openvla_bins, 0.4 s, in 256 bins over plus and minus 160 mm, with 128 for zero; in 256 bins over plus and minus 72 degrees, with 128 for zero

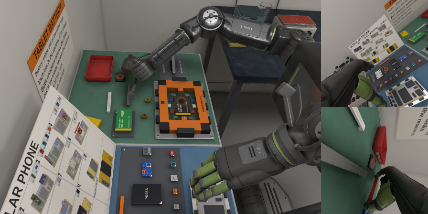R -99 -154 1103, 31 0 95, -88 -38 28, 55, tips 15 0 124, 15 93 125, 7 45 63, -10 43 56, -22 42 51. L 128 146 511, -7 68 73, 100 2 7, 96, tips 15 12 123, 21 -106 124, 4 -106 125, -13 -107 122, -28 -104 102. Base. Camera 710, 7 -68 -73

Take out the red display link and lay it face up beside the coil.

128 130 130 128 128 128 106 129 128 128 128 128 128 128 128 128 128 128 128 128 128 128 128 128 128 128 128 128 255 128 128 128 128 128 128 128 128 128 128 128 128 128 128 128 128 128 128
